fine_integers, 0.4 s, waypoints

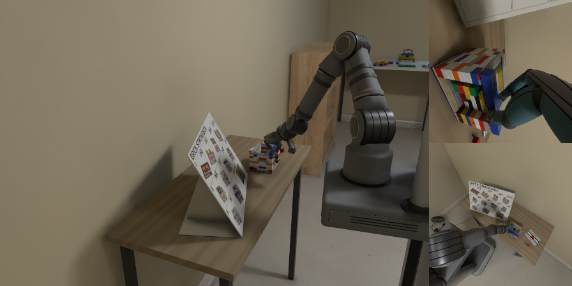R 384 -305 92, -5 -66 -75, 100 -8 1, 6, tips 13 25 104, 13 49 106, 6 37 56. Base. Camera 179 1063 654, 30 -88 -37, -95 -31 -3
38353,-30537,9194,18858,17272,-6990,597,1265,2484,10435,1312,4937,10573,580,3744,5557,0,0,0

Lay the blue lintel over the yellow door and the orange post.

38138,-30480,9176,18861,17269,-6985,0,1437,3445,10148,1419,4093,10264,580,3744,5357,-2,12,0
